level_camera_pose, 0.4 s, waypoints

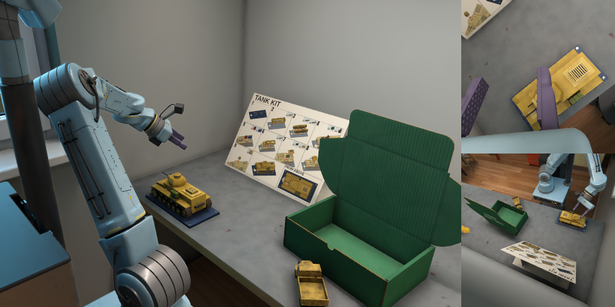R -139 459 1078, 74 65 17, 23 0 -97, 60. Camera 663, 1 41 91, 100 -1 0
R465615520574565517523500403060

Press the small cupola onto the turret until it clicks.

done
